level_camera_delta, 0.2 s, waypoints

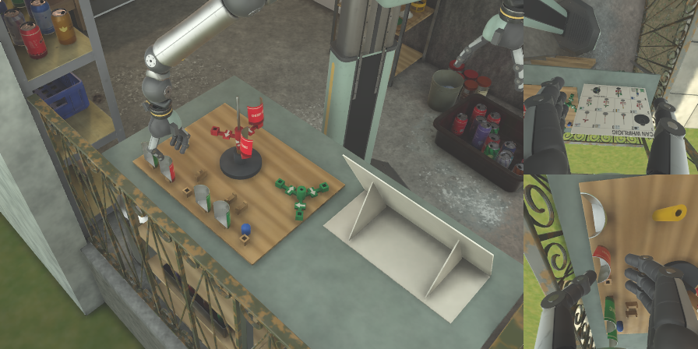R -271 1107 1085, 0 100 0, 71 0 71, 41, tips 0 -31 145, 23 29 147, 0 29 147, -23 29 147. L 549 784 1035, 0 100 0, 70 0 -71, 126, tips 0 76 145, 23 -74 147, 0 -74 147, -23 -74 147. Camera 1232, 0 75 67, 100 0 0

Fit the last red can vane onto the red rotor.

R501532498500501500489t500506500i500494500m500494500r500493500 L500500500500500500500
